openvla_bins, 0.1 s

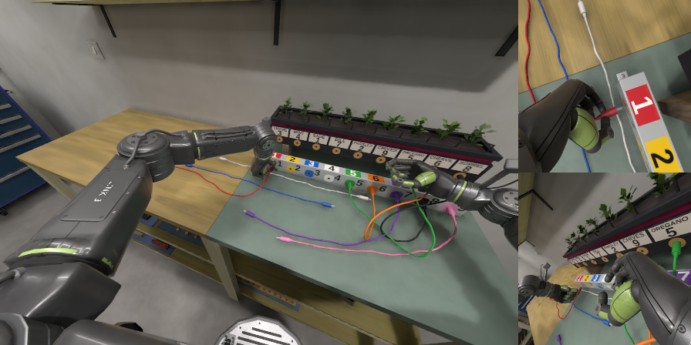R 364 1 494, -96 3 27, 19 -66 73, 9, tips 17 30 106, 18 65 108, 6 43 74, -9 40 66, -21 39 59. L 50 -2 700, 60 47 65, 79 -24 -56, 1, tips 18 -35 106, 18 -58 108, 7 -45 62, -10 -43 56, -22 -42 51. Base. Camera 502, 0 -74 -68

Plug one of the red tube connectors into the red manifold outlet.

128 128 128 128 128 128 23 128 128 128 128 128 128 128 128 128 128 128 128 128 128 128 129 127 129 128 128 128 0 128 128 128 128 128 128 128 128 128 128 128 128 128 128 128 128 128 128
